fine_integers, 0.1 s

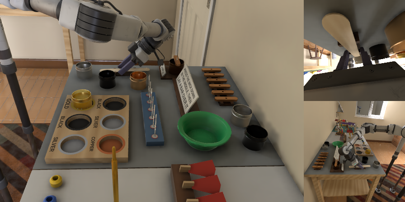R 594 74 22, -71 -7 -70, 10 -100 0, 34. Base. Camera 647 -869 529, 6 82 -57, 100 -5 5
59429,7371,2208,28622,1384,-11997,3427,0,0,0

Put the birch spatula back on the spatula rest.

59570,7368,2108,28621,1376,-11995,27,-1,-14,4
